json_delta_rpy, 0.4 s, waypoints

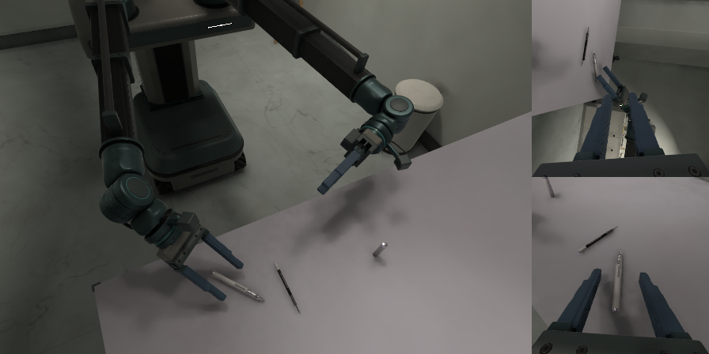R 1004 -164 33, 63 49 -60, 61 -79 0, 56. L 945 70 134, 33 -93 -17, 23 -10 97, 24. Camera 1186 -230 643, -49 32 -81, 44 89 8

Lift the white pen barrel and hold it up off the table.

{"right": {"position": {"x": 4.0, "y": 5.3, "z": -18.4}, "rotation": {"roll": -3.3, "pitch": 4.4, "yaw": -0.4}, "grip": 0.43}, "left": {"position": {"x": 0.0, "y": -0.1, "z": -0.4}, "rotation": {"roll": -0.2, "pitch": -0.1, "yaw": 0.0}}}
